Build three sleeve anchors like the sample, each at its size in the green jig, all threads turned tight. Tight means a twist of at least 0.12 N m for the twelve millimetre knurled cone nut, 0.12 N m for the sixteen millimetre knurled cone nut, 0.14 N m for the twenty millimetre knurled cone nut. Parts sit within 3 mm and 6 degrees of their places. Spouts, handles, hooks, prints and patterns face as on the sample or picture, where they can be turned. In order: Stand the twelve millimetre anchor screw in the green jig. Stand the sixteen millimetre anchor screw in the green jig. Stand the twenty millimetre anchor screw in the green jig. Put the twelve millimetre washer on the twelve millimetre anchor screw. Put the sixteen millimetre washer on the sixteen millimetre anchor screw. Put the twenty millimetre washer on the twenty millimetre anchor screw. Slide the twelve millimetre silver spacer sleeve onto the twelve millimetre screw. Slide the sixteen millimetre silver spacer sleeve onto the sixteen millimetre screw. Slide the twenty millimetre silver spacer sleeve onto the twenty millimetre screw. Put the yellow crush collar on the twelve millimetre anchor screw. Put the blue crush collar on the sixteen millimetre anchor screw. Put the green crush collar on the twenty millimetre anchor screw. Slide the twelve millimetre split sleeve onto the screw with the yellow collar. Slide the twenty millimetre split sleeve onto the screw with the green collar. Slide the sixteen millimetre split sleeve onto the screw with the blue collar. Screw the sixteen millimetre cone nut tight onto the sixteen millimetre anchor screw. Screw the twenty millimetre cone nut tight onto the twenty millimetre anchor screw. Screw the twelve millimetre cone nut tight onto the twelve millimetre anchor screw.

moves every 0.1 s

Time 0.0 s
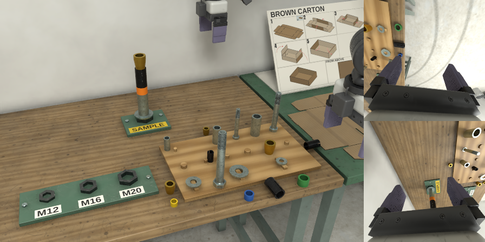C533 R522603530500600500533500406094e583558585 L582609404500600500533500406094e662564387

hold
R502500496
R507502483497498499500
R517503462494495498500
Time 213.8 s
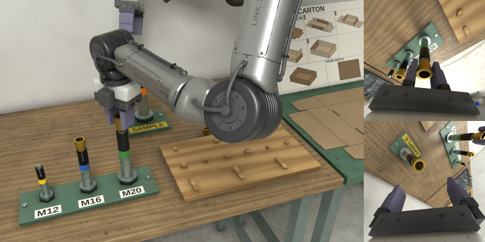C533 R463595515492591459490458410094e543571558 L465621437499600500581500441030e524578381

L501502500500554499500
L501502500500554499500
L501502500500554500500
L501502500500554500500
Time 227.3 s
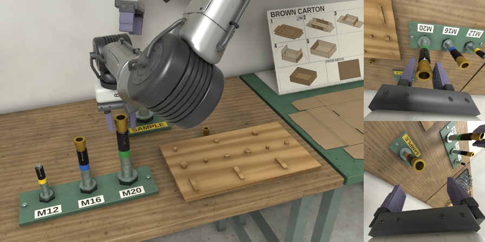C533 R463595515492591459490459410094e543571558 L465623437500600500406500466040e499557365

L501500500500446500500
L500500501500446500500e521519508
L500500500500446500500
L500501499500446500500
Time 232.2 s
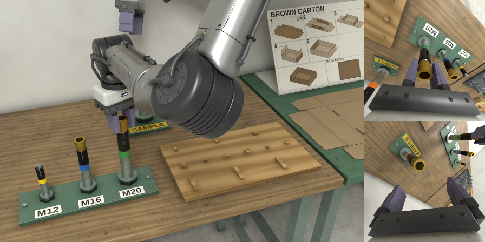C533 R463595515492591459490459410094e543572558 L465623437500600500418500443030e505563367

L500500500500554500500
L500500499500554500500
L500500499500554500500
L500500500500554500500
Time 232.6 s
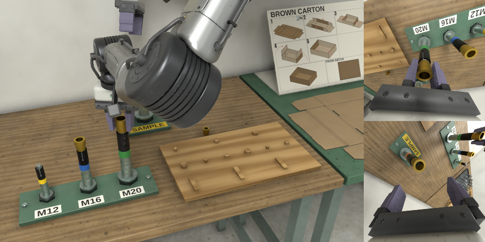C533 R463595515492591459490459410094e543572558 L465623437500600500401500510030e497556365

L500500500500555500500
L500500500500554500500
L500500500500554500500
L500500500500554500500
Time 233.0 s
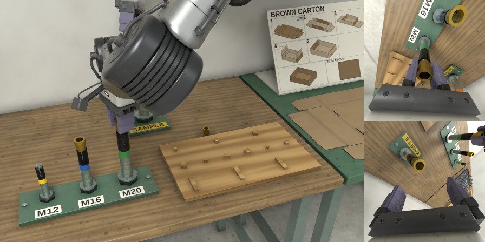C533 R463595515492591459490459410094e543572558 L465624437500600500447500585030e491550364

L500500500500554500500
L500500500500554500500
L500500500500555500500
L500500500500555500500
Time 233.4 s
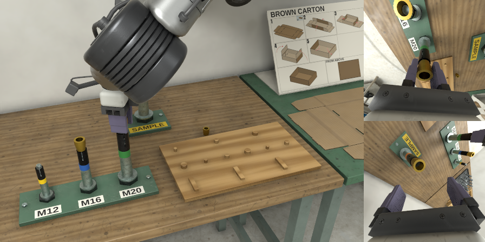C533 R463595515492591459490459410094e543572558 L465624437500600500525500597030e486546364

L500500500500554500500
L500500500500554500500
L500499500500551500510
L500499501500532500500
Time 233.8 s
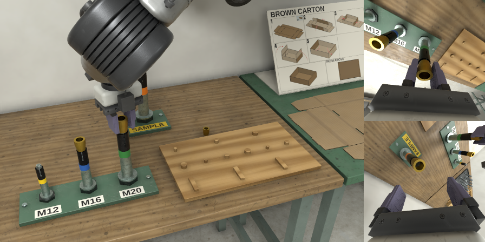C533 R463595515492591459490459410094e543572558 L465624437500600500587500550030e482542365

hold
hold
L500500500500500500500
hold
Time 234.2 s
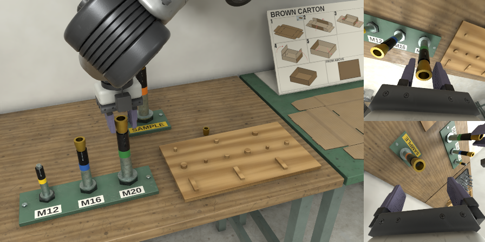C533 R463595515492591459490459410094e543572558 L465623437500600500591500541040e482541365

hold
L500500500
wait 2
L500500500500477500500
L500500500500455500500
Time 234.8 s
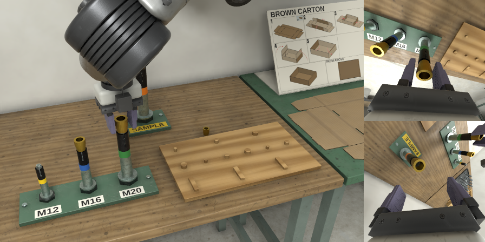C533 R463595515492591459490459410094e543572558 L465624437500600500585500552040e482542365

L500500500500447500500
L500500500500446500500
L500500500500445500500
L500500500500445500500
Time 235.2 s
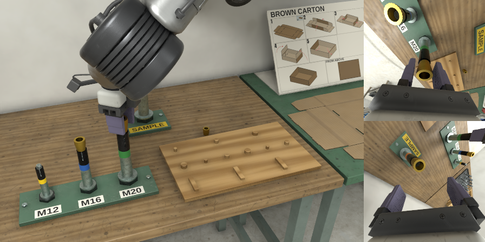C533 R463595515492591459490459410094e543572558 L465624437500600500521500598040e486546364

L500500500500446500500
L500500500500446500500
L500500500500446500500e515514500
L500500500500446500500
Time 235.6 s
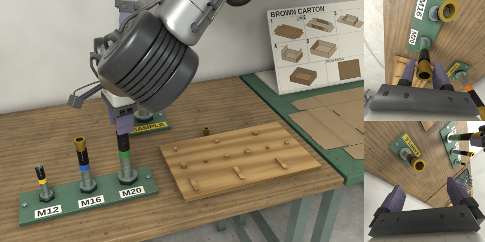C533 R463595515492591459490459410094e543572558 L465623437500600500444500583040e492551364

L501501500500446500500
L500500500500446500500
L500500500500446500500
L500500500500446500500
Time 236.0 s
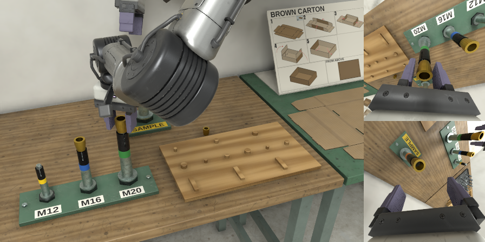C533 R463595515492591459490459410094e543571558 L465624437500600500401500516040e498556365

L500500501500446500500
L500500500500446500500
L500500500499446500500
L500500500499446500500
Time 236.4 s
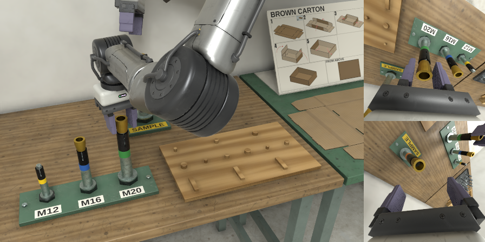C533 R463595515492591459490459410094e543572558 L465624437500600500420500440040e505563367

L500501500500446500500
L500501500500446500500
L500500500500446500500
L500500501500446501500
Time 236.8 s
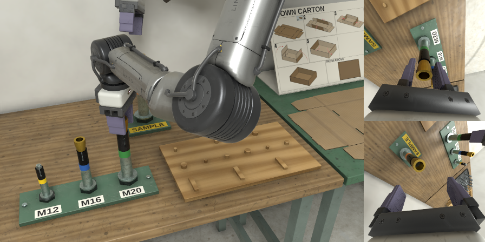C533 R463595515492591459490459410094e543572558 L465624437500600500489500401040e515571372

L500500500500446501500
L500500500500446500500
L500500500500446500500
L501500500500446500500
